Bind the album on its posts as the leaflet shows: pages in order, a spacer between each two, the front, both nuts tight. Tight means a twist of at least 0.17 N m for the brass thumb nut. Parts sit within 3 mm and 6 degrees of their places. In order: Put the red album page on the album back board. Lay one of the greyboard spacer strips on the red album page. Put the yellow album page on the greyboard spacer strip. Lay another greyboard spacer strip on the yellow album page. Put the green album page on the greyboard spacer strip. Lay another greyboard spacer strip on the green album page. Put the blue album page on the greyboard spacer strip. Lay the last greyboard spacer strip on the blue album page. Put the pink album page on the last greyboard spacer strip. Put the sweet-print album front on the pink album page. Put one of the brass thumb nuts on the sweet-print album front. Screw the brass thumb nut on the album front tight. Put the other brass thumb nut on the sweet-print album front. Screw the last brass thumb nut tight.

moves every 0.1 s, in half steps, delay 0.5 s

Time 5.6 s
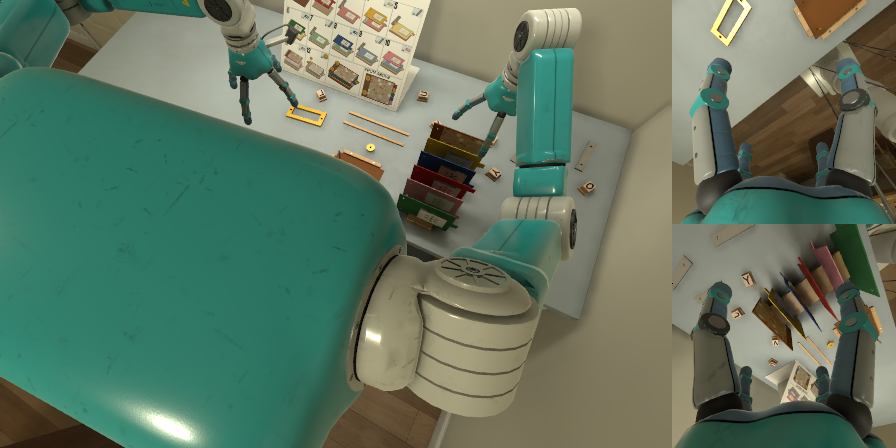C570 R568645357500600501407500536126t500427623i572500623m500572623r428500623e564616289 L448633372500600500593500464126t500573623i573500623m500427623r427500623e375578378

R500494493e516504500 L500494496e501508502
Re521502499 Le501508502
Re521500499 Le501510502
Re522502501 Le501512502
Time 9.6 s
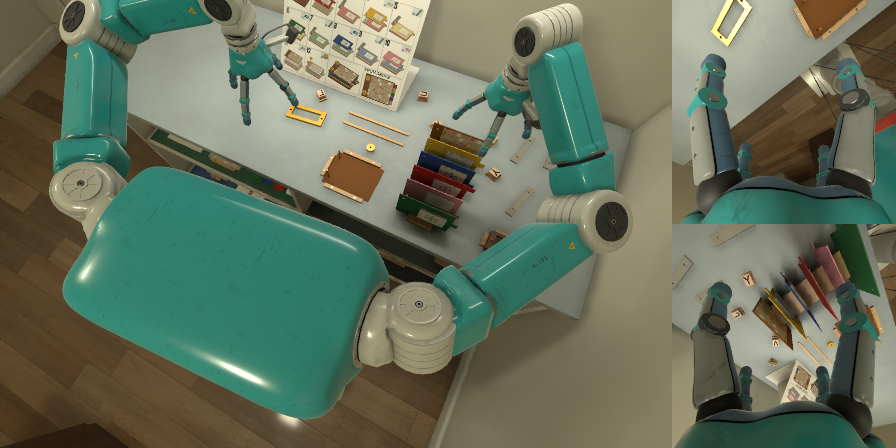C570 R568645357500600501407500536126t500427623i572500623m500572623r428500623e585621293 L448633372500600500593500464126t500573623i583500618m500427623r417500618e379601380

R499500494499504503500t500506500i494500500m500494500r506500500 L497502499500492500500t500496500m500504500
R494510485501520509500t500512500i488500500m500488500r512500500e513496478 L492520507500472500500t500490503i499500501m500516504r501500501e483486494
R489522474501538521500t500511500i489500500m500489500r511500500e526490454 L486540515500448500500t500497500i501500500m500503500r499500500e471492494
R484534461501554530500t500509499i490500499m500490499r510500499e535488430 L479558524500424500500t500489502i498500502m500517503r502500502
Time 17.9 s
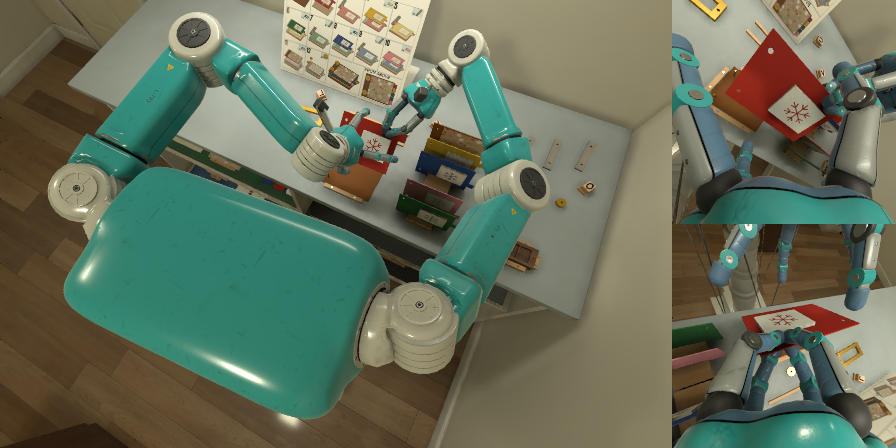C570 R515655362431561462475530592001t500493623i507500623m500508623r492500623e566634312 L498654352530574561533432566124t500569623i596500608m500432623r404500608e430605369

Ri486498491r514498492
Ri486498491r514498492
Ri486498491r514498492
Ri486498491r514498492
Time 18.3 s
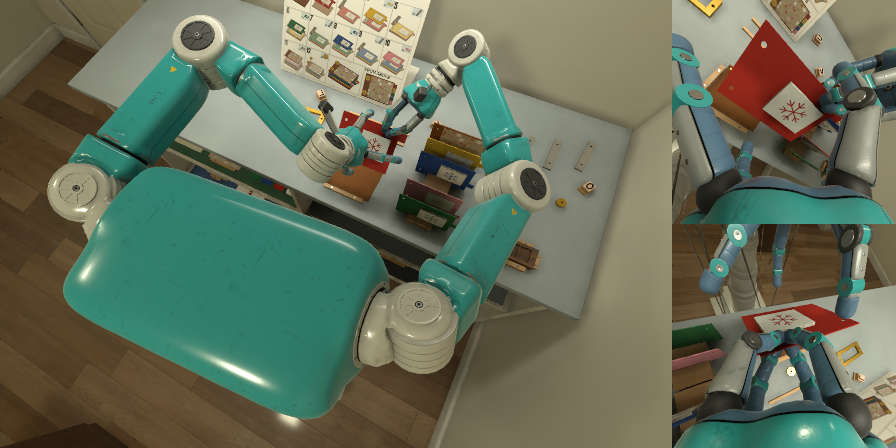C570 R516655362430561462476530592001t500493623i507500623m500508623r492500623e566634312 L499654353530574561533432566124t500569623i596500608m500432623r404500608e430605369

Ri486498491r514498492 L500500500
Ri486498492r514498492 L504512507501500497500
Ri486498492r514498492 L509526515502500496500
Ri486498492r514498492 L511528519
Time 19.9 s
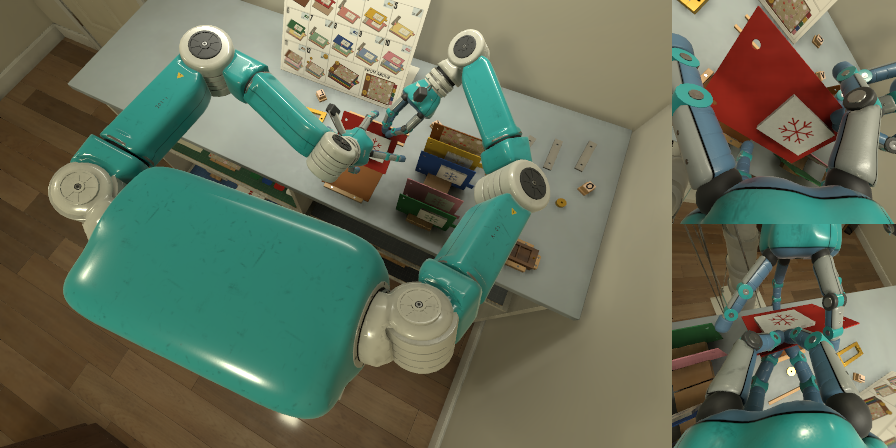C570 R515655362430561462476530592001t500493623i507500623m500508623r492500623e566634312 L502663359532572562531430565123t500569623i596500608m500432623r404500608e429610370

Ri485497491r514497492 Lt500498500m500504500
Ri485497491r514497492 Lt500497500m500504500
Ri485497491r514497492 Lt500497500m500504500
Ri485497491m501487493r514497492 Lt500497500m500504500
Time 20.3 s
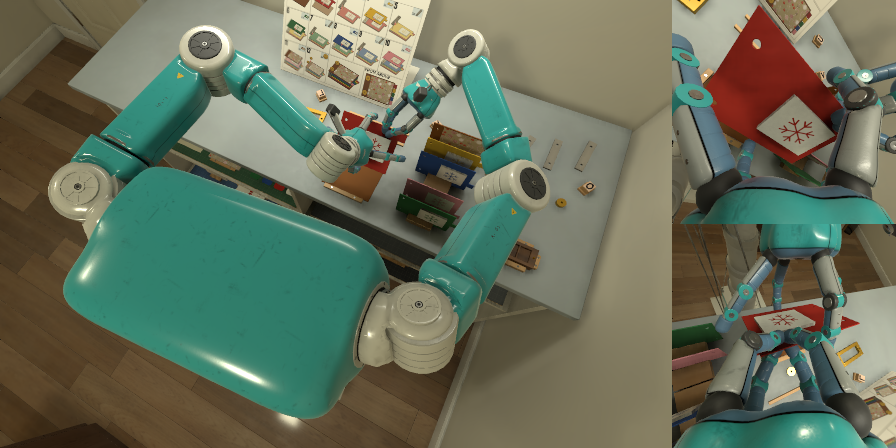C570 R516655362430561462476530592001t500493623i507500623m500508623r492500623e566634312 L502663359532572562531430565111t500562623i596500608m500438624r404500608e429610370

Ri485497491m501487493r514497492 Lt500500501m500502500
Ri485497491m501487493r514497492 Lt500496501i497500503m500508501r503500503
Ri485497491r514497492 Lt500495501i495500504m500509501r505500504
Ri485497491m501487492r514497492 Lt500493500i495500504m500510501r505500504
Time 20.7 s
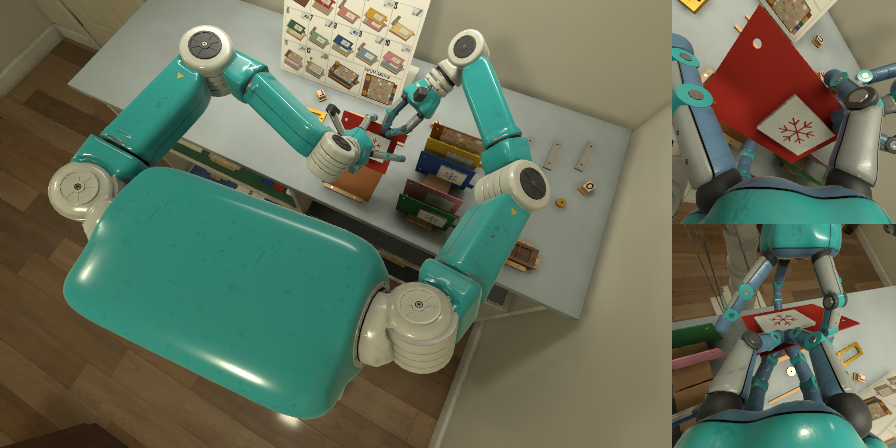C570 R516655362430561462476530592001t500493623i507500623m500508623r492500623e566634312 L502663359532572562531430565104t500559623i596500608m500442623r404500608e429610370

Ri485497491m501487492r514497492 Li495500504r505500504
Ri485497491r514497492 Li495500504m500510500r505500504
Ri485497491m501487493r514497492 Li495500504r505500504
Rt500507496i489498493m501490495r510498494 Li494500504r506500504
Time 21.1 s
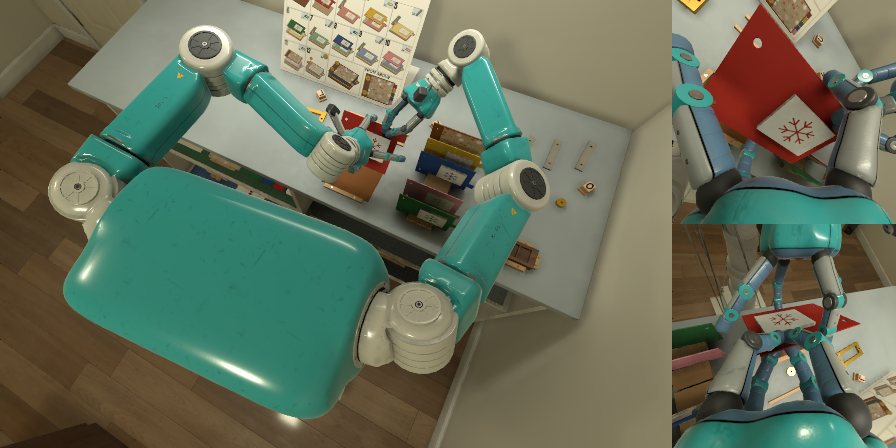C570 R516655362430561462476530592002t500493623i507500623m500508623r492500623e566634312 L502663359532572562531430565102t500558624i595500609m500443623r405500609e429610370

Rt500503499i496499498m500497498r504499498
Rt500499500i501500500m500501500r499500500
Rt500498500i502500500m500502500r498500500 Lt500492500i497500502m500511500r503500502
Rt500497500i503500500m500503500r497500500 Lt500492500i497500502r503500502
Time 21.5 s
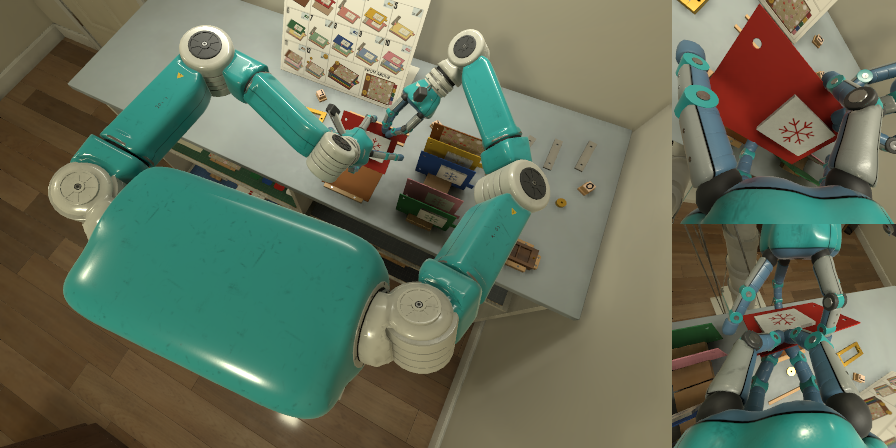C570 R515655362430561462476530592001t500493623i507500623m500508623r492500623e566634312 L502663359532572562531430565101t500558623i590500614m500443623r410500614e429610370

Rt500496500i504500500m500504500r496500500 Lt500491500
Rt500491500i509500500m500508500r493500500 Li498500501
Rt500491500i507500500 Lm500508500
Rt500495500m500504500
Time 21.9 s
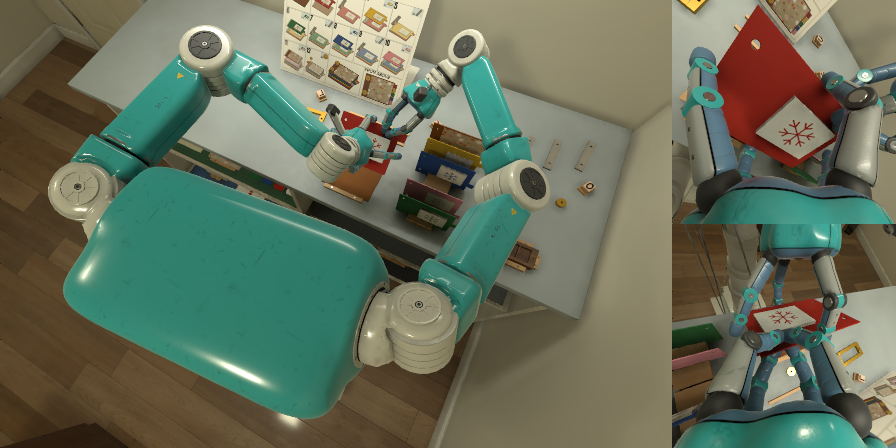C570 R516655362430561462476530592005t500492623i509500623m500510623r491500623e566634312 L502663359532572562531430565097t500557623i584500617m500447623r416500618e429610370

Rt500499500
R502496499t500497500i505500500m500504500r495500500 L498498497t500493500i497500502m500507501
R512486505t500489500i513500500m500512500r487500500e504480502 L492510486
R525476511t500486500i515500500m500515500r485500500e505460509 L487524478497500502500
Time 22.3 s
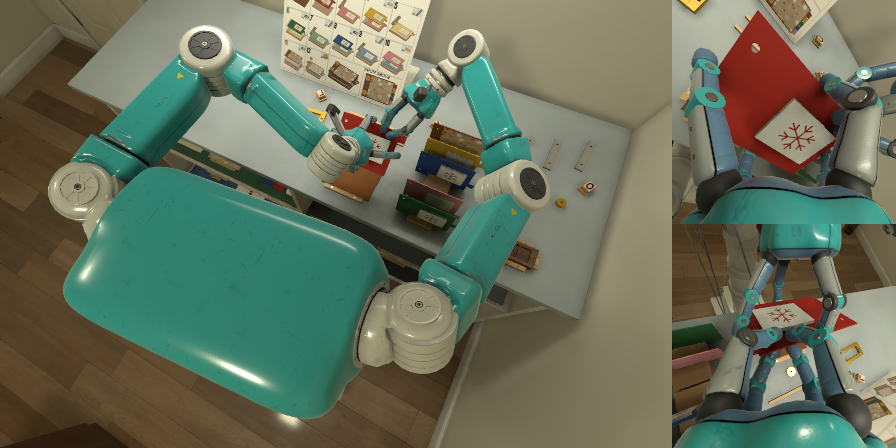C570 R515655362430561462476530592017t500485623i514500623m500515623r486500623e566634312 L502663359532572562531430565093t500555623i583500618m500448623r418500619e429610370

R548470514502500496500 L481542476482502508500i498500501
R571476509504502491500e513454502 L477554485465502516500
R592500494508502482500e532462476 L480554505455500522500
R604528475512504474500e552478458 L486546520448500526500
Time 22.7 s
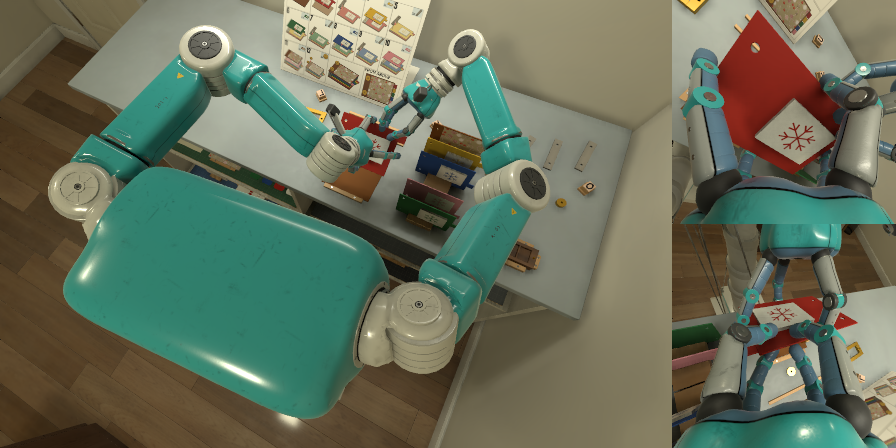C570 R516655362430561462476530592026t500480623i519500623m500519623r481500623e566632312 L502663358532572562531430565093t500555623i583500618m500448623r418500619e429611370

R606546463515504470500 L489542525445500525500
R608550459516504467500 L490542527447500524500
R608550462515504466500 L490550522457500521500
R608548462516504467500 L493554516469500514500
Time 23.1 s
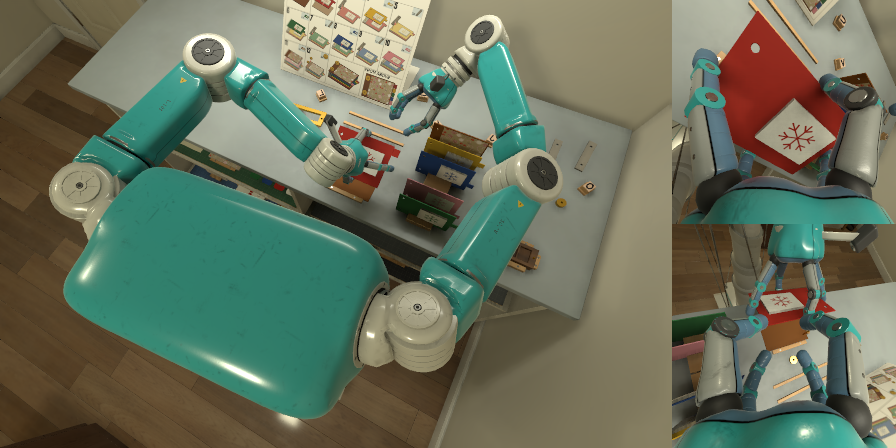C570 R528650365433565464478529593051t500467623i532500623m500532623r468500623e570623311 L498673355525584548537445575093t500555623i583500618m500448623r418500619e425618372

R607548460516502467500 L497542507483500507500
R607550460516502467500 L498522501
R607550460516504467500e532496439 L497508499
R607550460516504467500e528492441 L497500499500500500500
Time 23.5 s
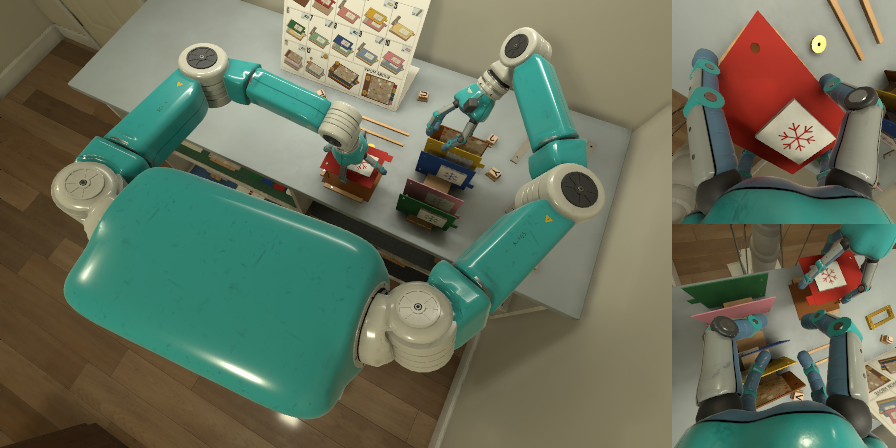C570 R552661358449582474487523596052t500467623i533500623m500533623r467500623e582622298 L495684359508599512543486589093t500555623i583500618m500448623r418500619e421625373

R606550463516504467500e523504440
R603552462514504469500
R592556467513504471500
R574560472510504478500
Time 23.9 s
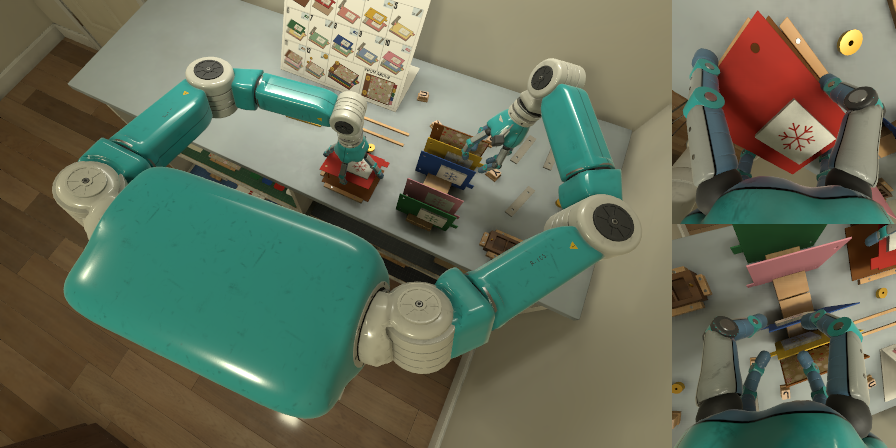C570 R575672350469594485493514599052t500467623i533500623m500533623r467500623e589622284 L494692361503600501544498590093t500555623i583500618m500448623r418500619e422630372

R541552483506502487500
R517538493
R502520499
L499498498
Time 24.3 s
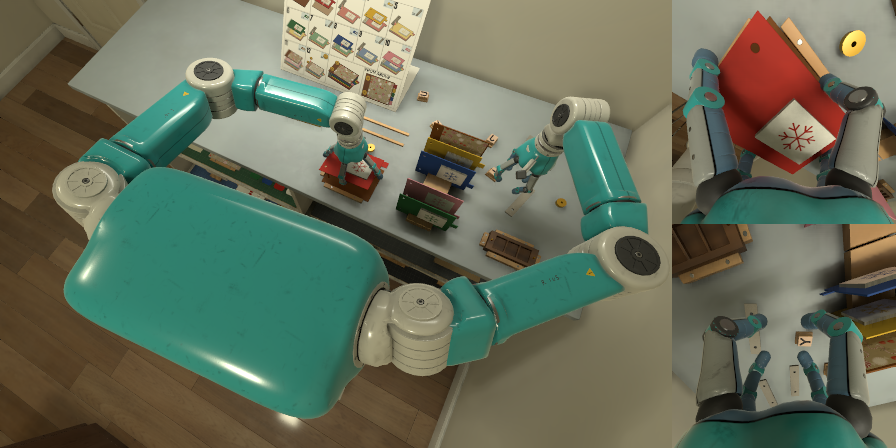C570 R596683344489599495498505600052t500467623i533500623m500533623r467500623e593623275 L494692361503600501544498590093t500555623i583500618m500448623r418500619e422630372

hold
hold
hold
hold
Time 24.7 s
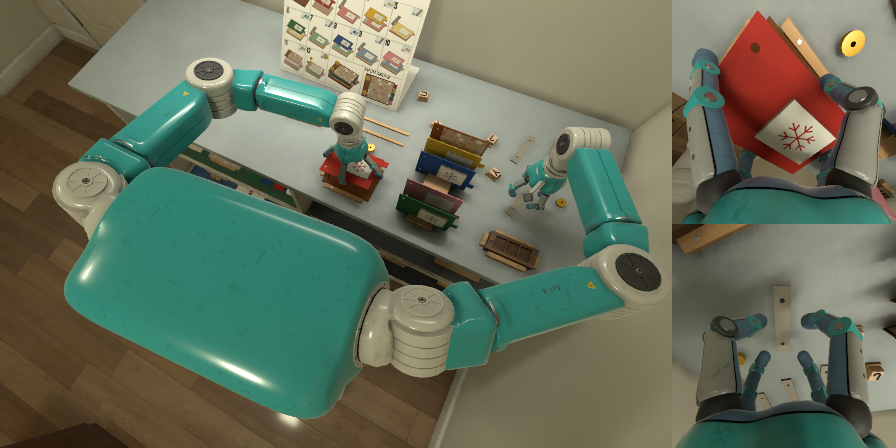C570 R607695340500600500500500600052t500467623i533500623m500533623r467500623e593627270 L494692361503600501544498590093t500555623i583500618m500448623r418500619e422630372

hold
L502502499506502499500
L503508498512502497500
L502512496515502498500
L501512497515500498500
L501506497
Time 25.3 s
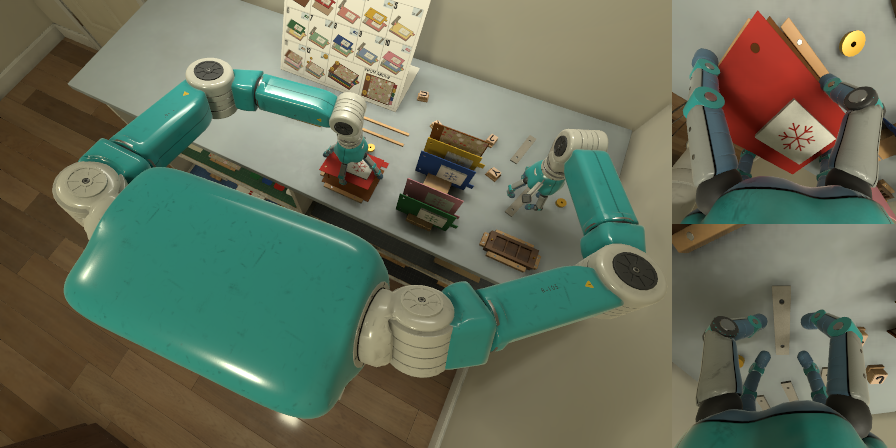C570 R607695340500600500500500600052t500467623i533500623m500533623r467500623e593627270 L494692361503600501544498590093t500555623i583500618m500448623r418500619e422630372

hold
hold
hold
hold
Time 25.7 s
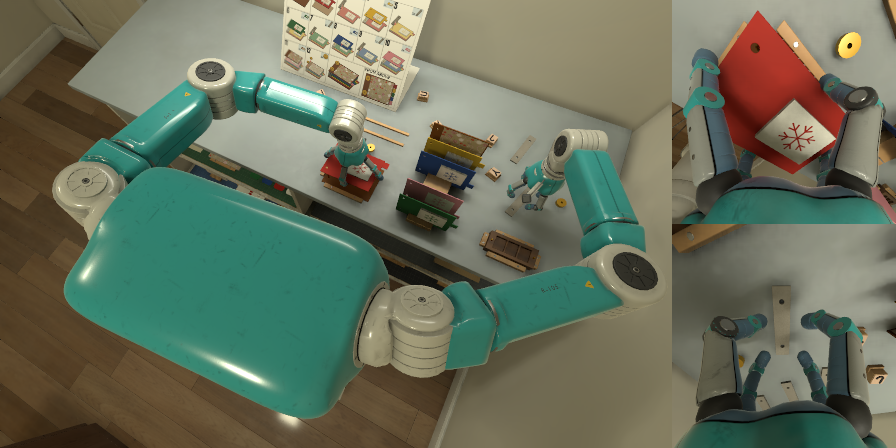C570 R607695340500600500500500600052t500467623i533500623m500533623r467500623e593627270 L495695361504599509545490589093t500555623i583500618m500448623r418500619e423630372

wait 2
L499496498502502499500
L500498500503502501500
L500498500503500501500
L499500498
L499502498
L499502498
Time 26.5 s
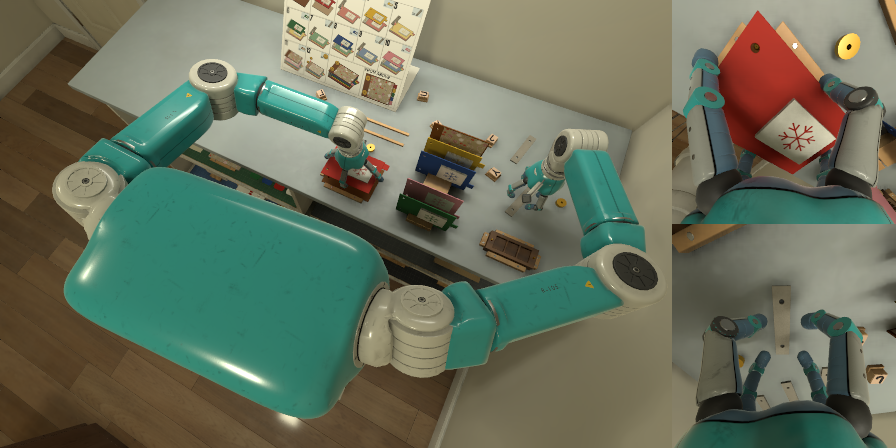C570 R607695340500600500500500600052t500467623i533500623m500533623r467500623e593627270 L495695361504599512545488589093t500555623i583500618m500448623r418500619e423630372

L499502498
L499502498
L499502498
hold
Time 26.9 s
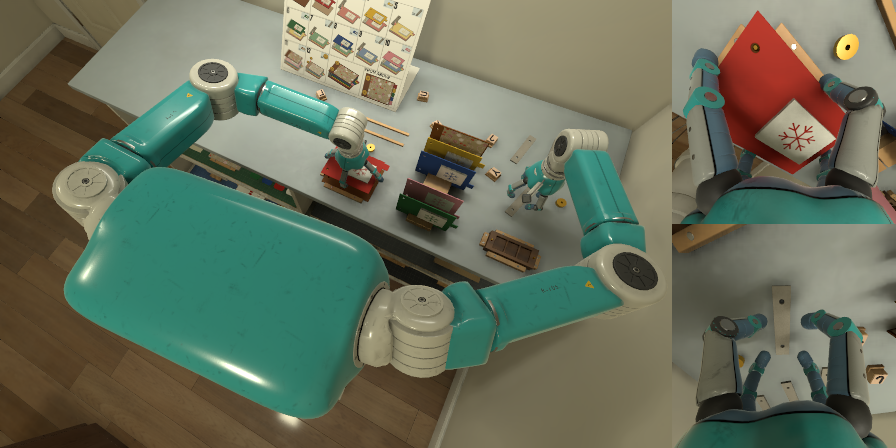C570 R607695340500600500500500600052t500467623i533500623m500533623r467500623e593627270 L495695361504599513545486588093t500555623i583500618m500448623r418500619e423630371

L500502500
L500506500
L499508498
L499506498
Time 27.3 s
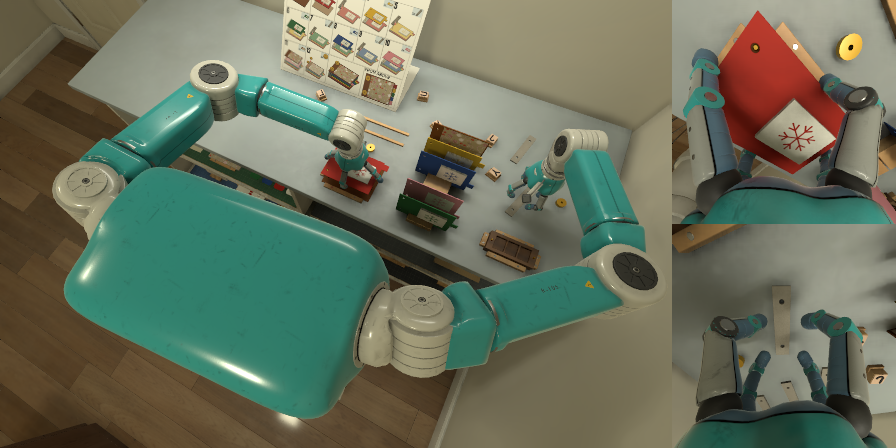C570 R607695340500600500500500600052t500467623i533500623m500533623r467500623e593627270 L495697361504599513545486588093t500555623i583500618m500448623r418500619e423631371

L499504498
hold
hold
hold
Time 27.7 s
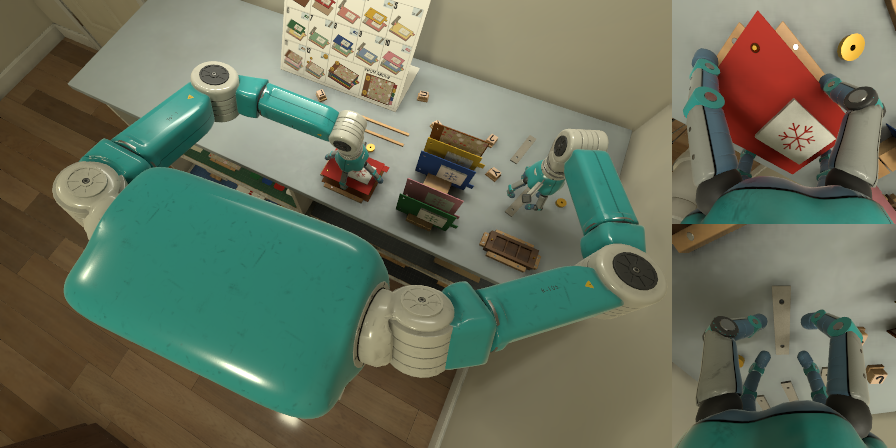C570 R607695340500600500500500600052t500467623i533500623m500533623r467500623e593627270 L495698361504599513545486588093t500555623i583500618m500448623r418500619e423631371

Lt500497500i499500501m500504500
Lt500501500i500500501m500500501
Lt500501500m500498500
Lt500502500m500497500
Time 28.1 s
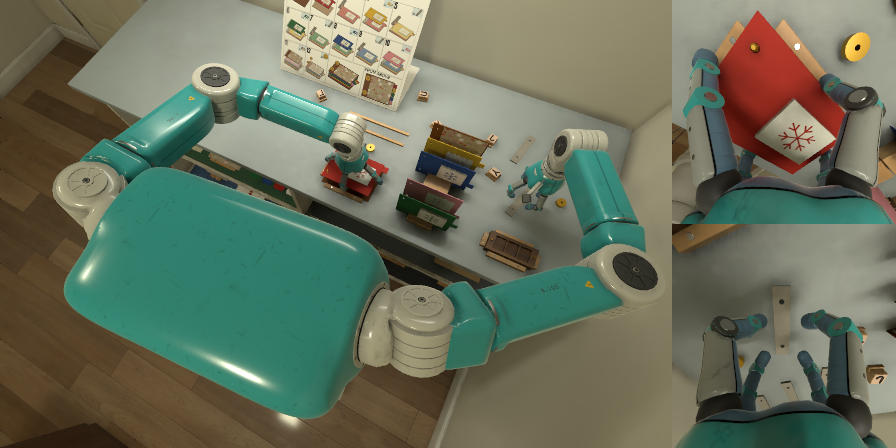C570 R607695340500600500500500600052t500467623i533500623m500533623r467500623e593627270 L495699361504599513545486588094t500555623i583500618m500448623r418500619e423632371

Lt500503500i499500500m500497500
Lt500507500i503500497m500492500r496500498
Lt500509500i511500491m500489500r492500494
Lt500506500i511500492r491500493
Li514500489r495500496
Li509500493m500499500
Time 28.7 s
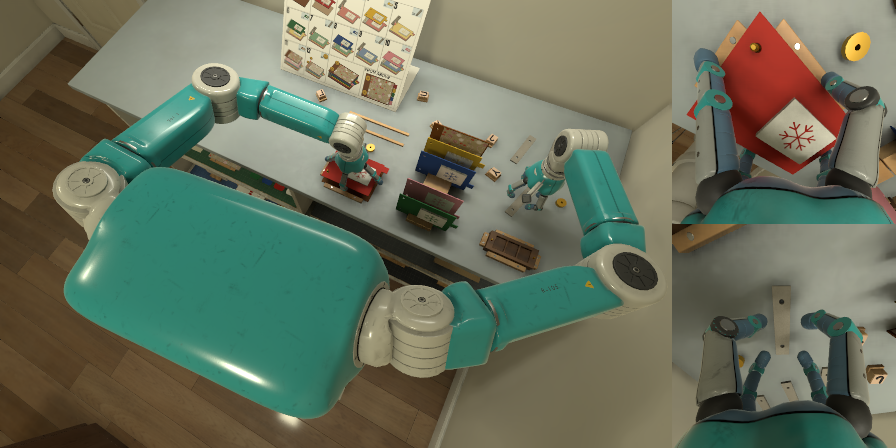C570 R607695340500600500500500600052t500467623i533500623m500533623r467500623e593627270 L495699361504599513545486588099t500557623i583500619m500445623r418500619e423632371

Lr496500497
Lr495500496
L499488498r491500493
L499472498
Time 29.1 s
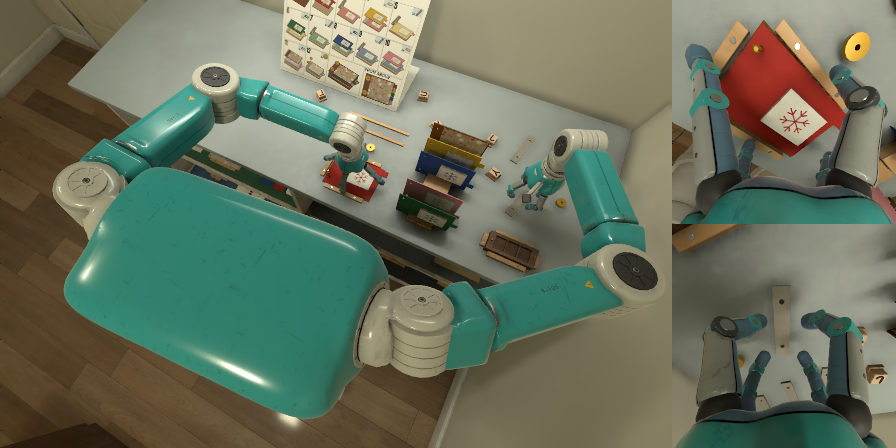C570 R607695340500600500500500600052t500467623i533500623m500533623r467500623e593627270 L495699361504599513545486588118t500566623i591500613m500434623r412500616e423632371

L490452503
L474434511498500501500
L446430523496500500500t500503500m500497500
L416440536494500501500
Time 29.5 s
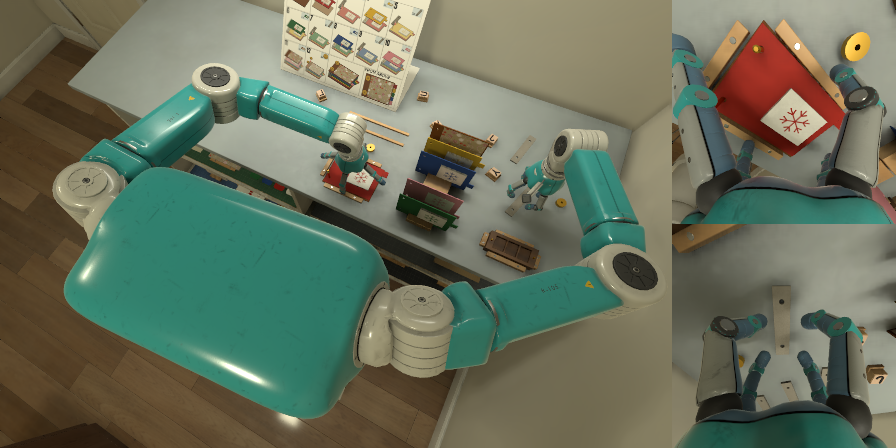C570 R607695340500600500500500600052t500467623i533500623m500533623r467500623e593627270 L495699361504599513545486588118t500566623i596500609m500434623r410500614e423632371

L394452544492500502500t500502500
L388456546493500504500
L388456546493500504500
L389456545492500502500
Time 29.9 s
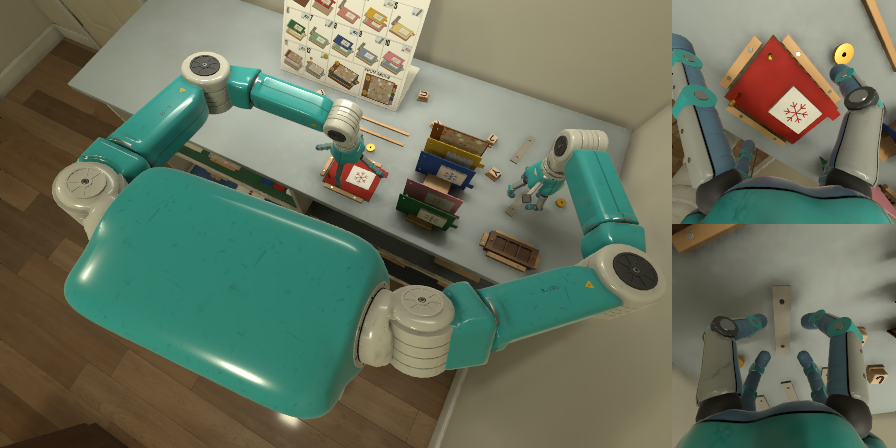C570 R607695340500600500500500600052t500467623i533500623m500533623r467500623e593627270 L491689363504599512545487588119t500566623i596500609m500434623r405500610e420627373

L388456546492498502500
L389456547493498504500
L403460541493500504500
R501498497 L427470529495500503500
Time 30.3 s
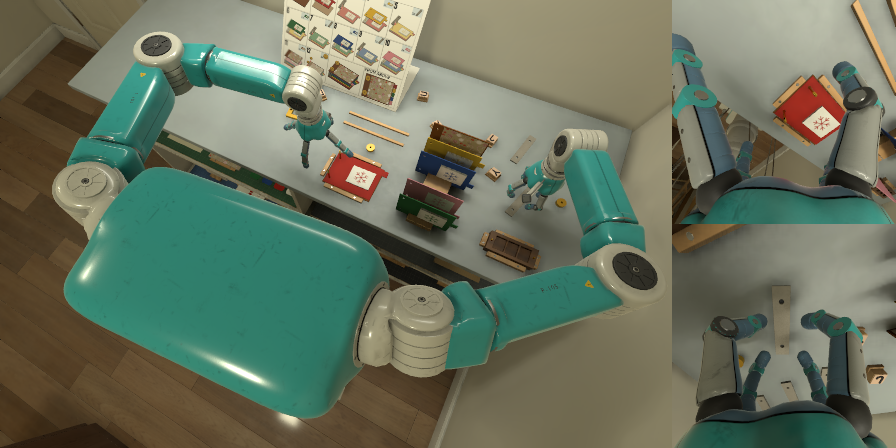C570 R607695340500600500500500600052t500467623i533500623m500533623r467500623e593627270 L466677374503600507545493589124t500569623i596500609m500431623r405500610e393619381

L453480519497500502500
L479490508
hold
hold
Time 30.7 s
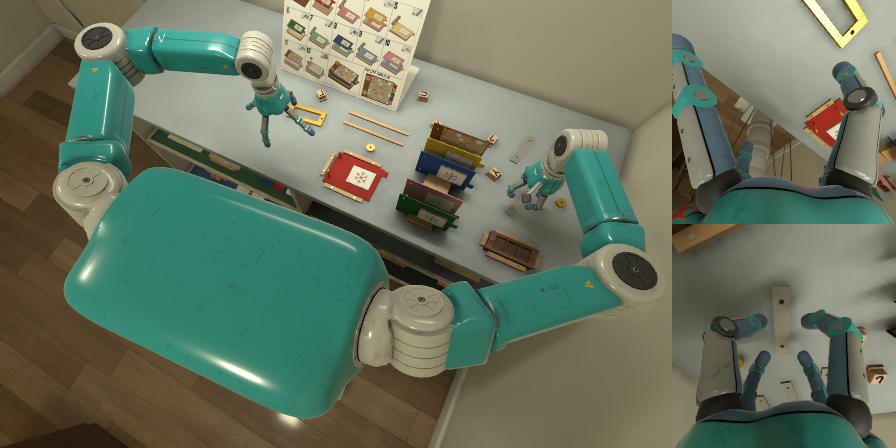C570 R607695340500600500500500600052t500467623i533500623m500533623r467500623e593627270 L443669383501600502545498589124t500569623i596500609m500431623r405500610e370613379

hold
R499502498
R502506499
R502508499
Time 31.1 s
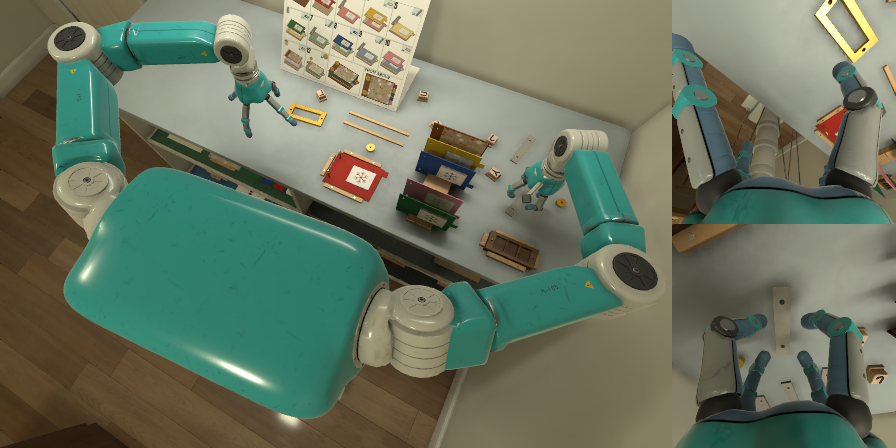C570 R607695340500600500500500600052t500467623i533500623m500533623r467500623e593627270 L437666386500600500545500589124t500569623i596500609m500431623r405500610e364612377

R502508499
R502508499501500497500
R502508499
R502508499
R502510499
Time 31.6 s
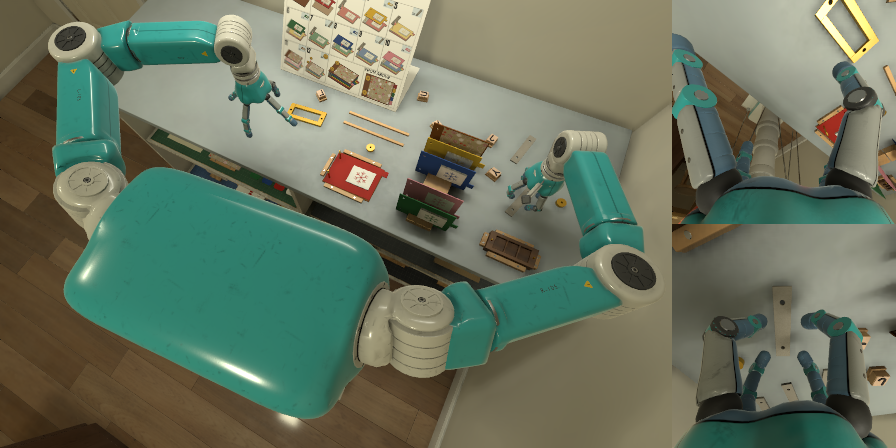C570 R607697340500600500500500600052t500467623i533500623m500533623r467500623e593628271 L437666386500600500545500589124t500569623i596500609m500431623r405500610e365612378

R500510500
R499508498
R499506498
R499506498
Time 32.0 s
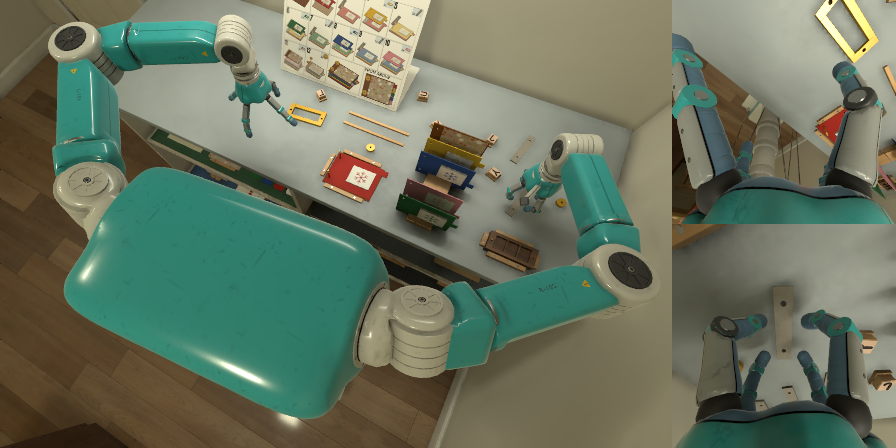C570 R608699340501600500500500600052t500467623i533500623m500533623r467500623e593629271 L437666386500600500545500589124t500569623i596500609m500431623r405500610e365612378

R499504498
R501502497
hold
R499500498
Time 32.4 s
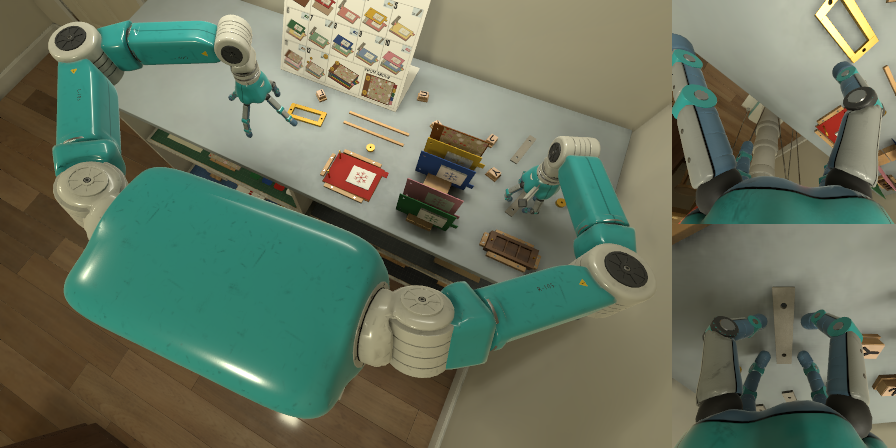C570 R608701340501600500500500600052t500467623i533500623m500533623r467500623e593630271 L437666386500600500545500589124t500569623i596500609m500431623r405500610e365612378

R500500500
R500502500
hold
R499500498
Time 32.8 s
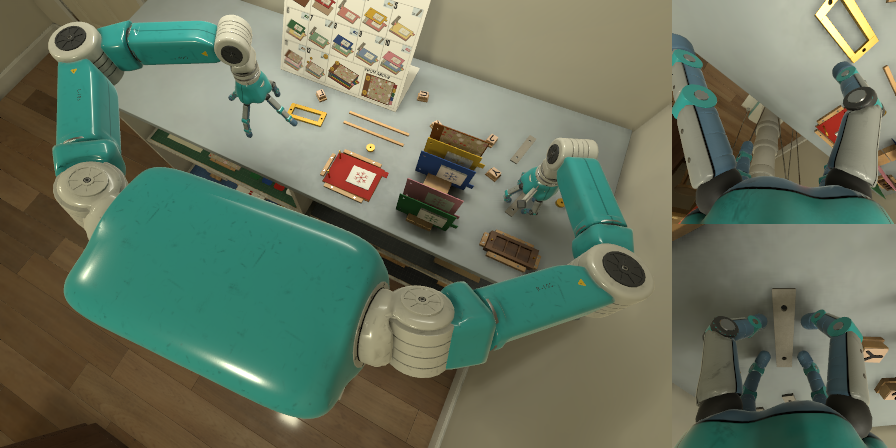C570 R608703340501600500500500600052t500467623i533500623m500533623r467500623e593631271 L437666386500600500545500589124t500569623i596500609m500431623r405500610e365612378

R499500498
R499502498
hold
R499498498
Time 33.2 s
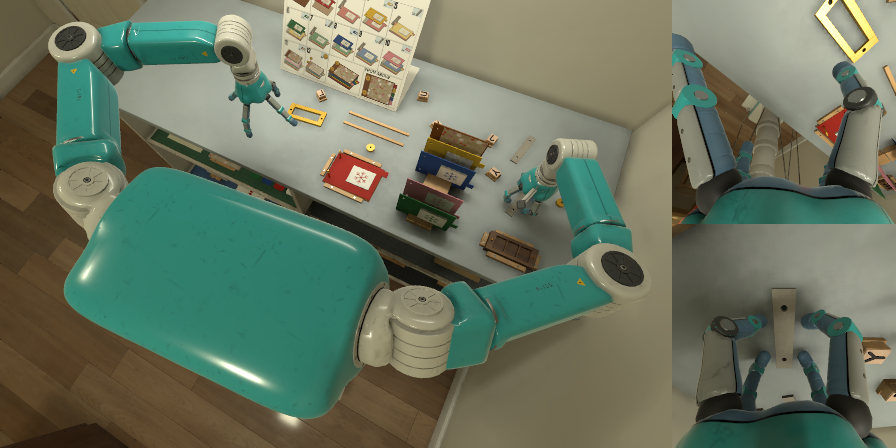C570 R608703340501600500500500600052t500467623i533500623m500533623r467500623e592631272 L437666386500600500545500589124t500569623i596500609m500431623r405500610e365612378

hold
hold
hold
hold
hold
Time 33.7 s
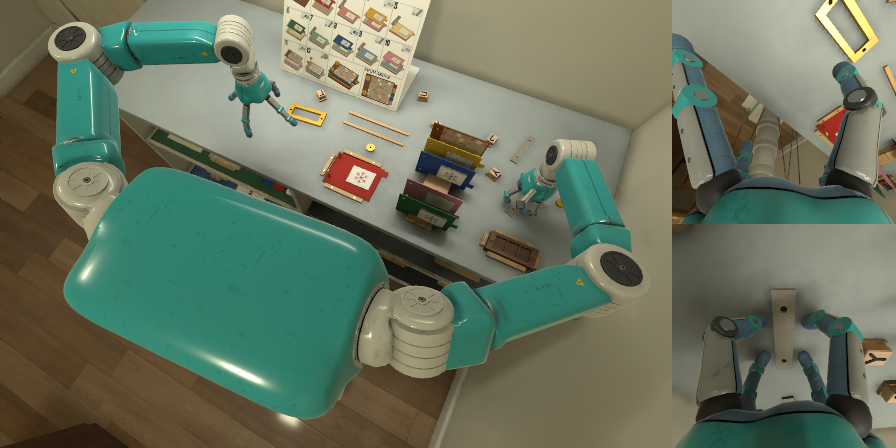C570 R608704340501600500500500600052t500467623i533500623m500533623r467500623e592631272 L437666386500600500545500589124t500569623i596500609m500431623r405500610e365612378

Rt500503500i498500500m500498500r503500500
R499496498t500505500i495500500m500495500r505500500
R499496498500498500500t500505500r505500500
Rt500505500i495500500m500495500r505500500
Rt500505500i495500500m500495500r505500500
Rt500505500i495500500m500495500r505500500
Rt500505500i495500500m500495500r505500500
Rt500505500i495500500m500495500r505500500
Rt500505500i495500500m500495500r505500500
Rt500501500i499500500m500499500r501500500
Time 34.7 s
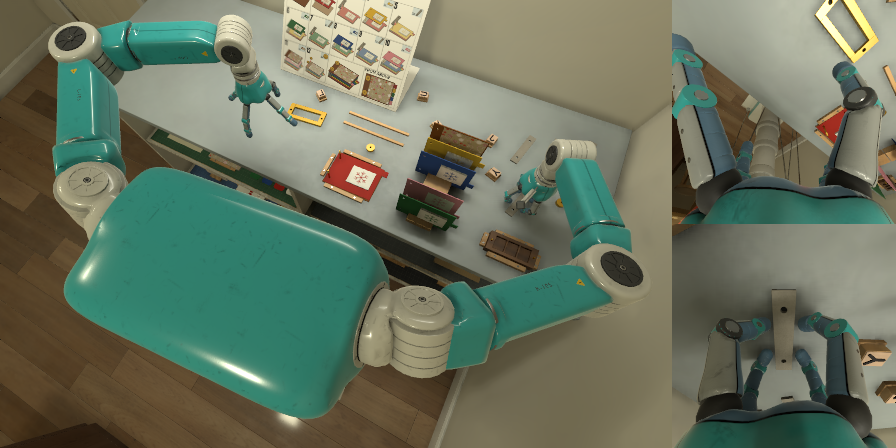C570 R608704340501600500499500600042t500473623i528500623m500528623r472500623e592631272 L437666386500600500545500589124t500569623i596500609m500431623r405500610e365612378

Rt500504498i494500498m500494498r506500498
Rt500506497i491500496m500491496r509500496
hold
Rt500506498i491500496m500491496r510500496
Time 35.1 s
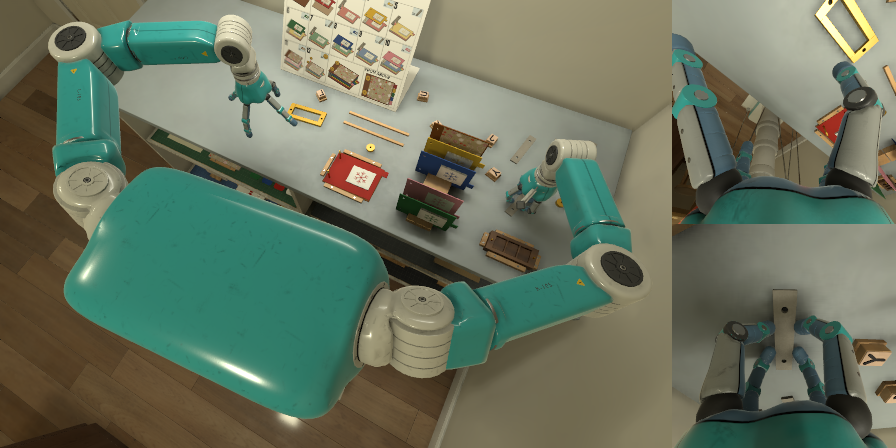C570 R608704340501600500499500600031t500478623i523500623m500523623r477500623e592631272 L437666386500600500545500589124t500569623i596500609m500431623r405500610e365612378

Rt500507497i490500496m500489496r511500495
Ri488500495m500488495r513500494
Rt500508496i487500494m500487494r514500493
hold
R499492498
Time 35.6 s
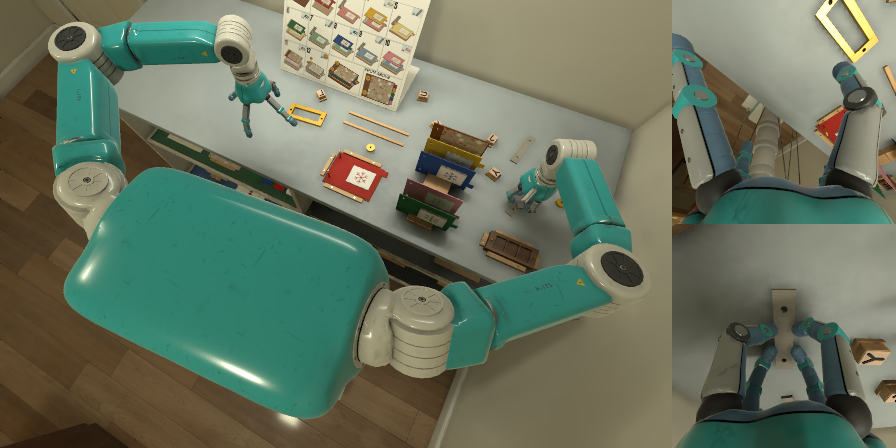C570 R608703340501600500499500600026t500482622i521500623m500521623r480500623e592631272 L437666386500600500545500589124t500569623i596500609m500431623r405500610e365612378

R499484498
R500464500
R500444500
R485422502
R464404505500498500500
R443396510500496500500
R431396513501494502500
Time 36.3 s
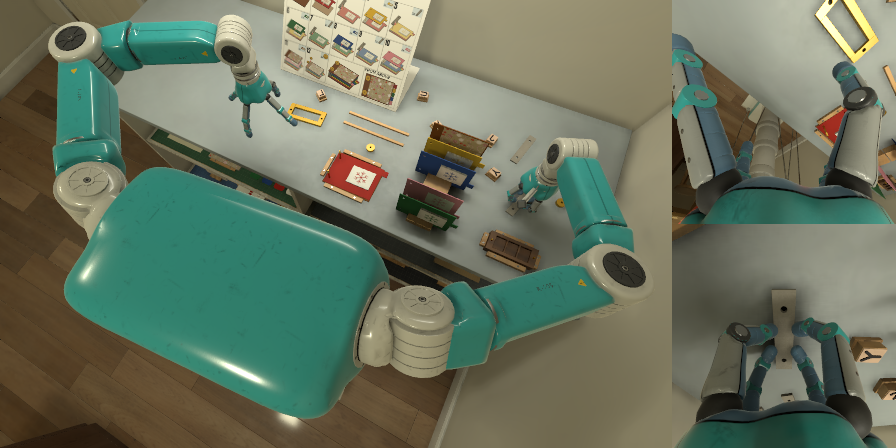C570 R608702340501600500499500600026t500482622i521500623m500521623r480500623e593631271 L437666386500600500545500589124t500569623i596500609m500431623r405500610e365612378

R412414517499494503500
R397436519498492501500e494476529
R384464520500490500500
R378482521500490500500
